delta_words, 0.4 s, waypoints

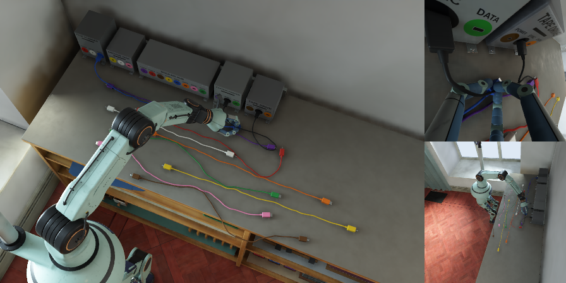R 100 1672 878, 74 66 10, 44 -37 -82, 8, tips 0 -14 146, 4 3 142, -11 12 147. Base. Camera 2512, 0 90 43, 100 0 0

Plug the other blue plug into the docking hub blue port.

R left 2 up 25 away 1 ccw 2 open 1t500522487i484491488m526480480
